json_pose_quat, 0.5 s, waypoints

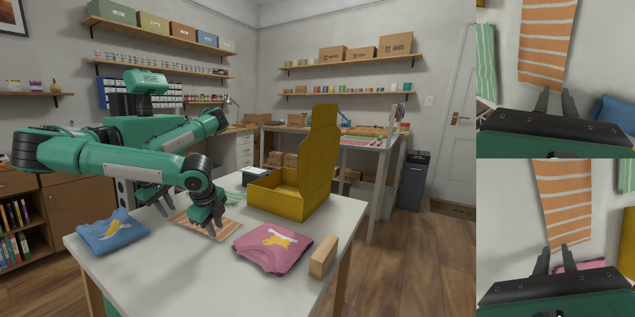R 681 -176 43, -8 37 -93, -9 92 37, 24. L 477 -194 43, 7 37 -93, 7 -93 -37, 24. Base. Camera 1094 -590 401, -60 76 -25, 78 62 0
{"right": {"position": [0.681, -0.176, 0.043], "rotation": [0.034, 0.051, -0.980, -0.189], "gripper": 0.024}, "left": {"position": [0.477, -0.194, 0.043], "rotation": [0.189, -0.981, -0.029, -0.040], "gripper": 0.024}, "base": [0.000, 0.000, 0.000]}

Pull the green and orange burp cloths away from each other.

{"right": {"position": [0.683, -0.184, 0.065], "rotation": [0.031, 0.050, -0.990, -0.130]}, "left": {"position": [0.475, -0.204, 0.064], "rotation": [0.133, -0.990, -0.032, -0.041]}}
